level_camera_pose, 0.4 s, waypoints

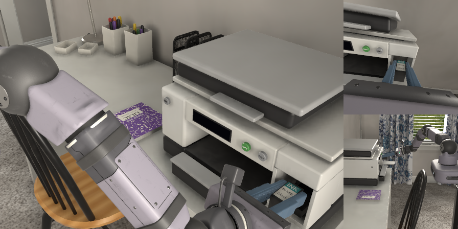R 220 469 478, 73 27 63, 65 0 -76, 31. Camera 604, 0 53 85, 100 0 0
R555617370573527563565500424031

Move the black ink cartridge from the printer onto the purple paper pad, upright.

R546617362573527563565500424000
